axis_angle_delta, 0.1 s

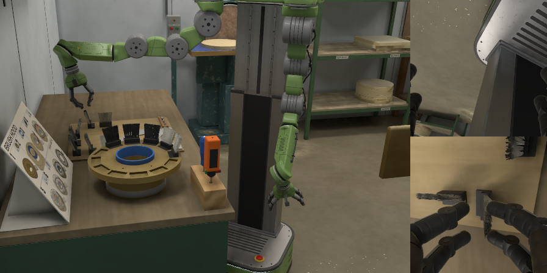R 353 -675 967, -15 20 -97, 64 -72 -26, 17, tips 19 -17 146, 18 16 146, -18 17 146, -18 -17 146. L 88 214 556, -53 0 -85, 37 -90 -23, 126, tips 18 74 147, 18 -74 147, -18 -74 147, -18 74 147. Base. Camera 1836 622 1577, -84 -39 -37, -43 90 2

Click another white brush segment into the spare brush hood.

right position: -0.5 -1.9 -1.1; rotation: -0.58 0.61 -0.53 1.2; gripper: 1.7; index: 0.0 0.0 0.0; middle: 0.0 0.0 0.0; ring: 0.0 0.0 0.0
left position: 0.0 0.0 0.0; rotation: -0.48 -0.52 -0.70 0.1
base: 0.0 0.0 0.0
